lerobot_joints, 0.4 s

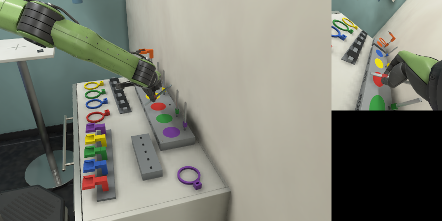R joints -40 86 60 44 60, 388 -626 95, 30 -6 -95, 84 48 24, 3, tips 17 34 124, 16 60 125, 7 45 65, -10 42 57. Torso joints 789. Base. Camera -359 -1097 602, 73 41 -54, 49 -87 0
{"j1.pos": -40.3, "j2.pos": 86.3, "j3.pos": 59.9, "j4.pos": 44.0, "j5.pos": 60.3, "grip.pos": 3, "thumb_x.pos": 16.7, "thumb_y.pos": 34.2, "thumb_z.pos": 123.8, "index_x.pos": 16.0, "index_y.pos": 59.6, "index_z.pos": 124.9, "middle_x.pos": 6.6, "middle_y.pos": 44.7, "middle_z.pos": 64.6, "ring_x.pos": -10.0, "ring_y.pos": 42.0, "ring_z.pos": 57.5, "t1.pos": 788.7, "forward.pos": 0.0, "left.pos": 0.0, "turn_left.pos": 0.0}

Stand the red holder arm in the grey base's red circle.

{"j1.pos": -38.2, "j2.pos": 86.3, "j3.pos": 62.3, "j4.pos": 39.2, "j5.pos": 43.8, "grip.pos": 0, "thumb_x.pos": 17.0, "thumb_y.pos": 38.5, "thumb_z.pos": 122.7, "index_x.pos": 16.7, "index_y.pos": 55.0, "index_z.pos": 123.6, "middle_x.pos": 6.6, "middle_y.pos": 44.8, "middle_z.pos": 64.1, "ring_x.pos": -10.0, "ring_y.pos": 42.0, "ring_z.pos": 57.5, "t1.pos": 788.7, "forward.pos": 0.1, "left.pos": 0.0, "turn_left.pos": 0.0}
